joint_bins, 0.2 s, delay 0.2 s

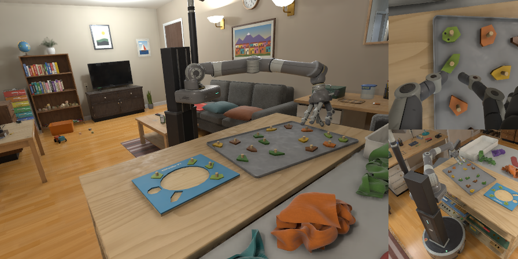R joints -48 86 -80 62 51 77 85, 814 149 78, 27 -21 -94, -48 -88 5, 19, tips 0 -23 176, 30 125 157, 0 20 178, -30 123 158. Torso joints 791. Base. Camera 1021 -1159 476, -62 72 -32, 77 63 -8

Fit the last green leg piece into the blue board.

128 128 128 127 128 128 128 33 128 128 128 128 128 128 128 128 128 128 128 128 128 128 128 128
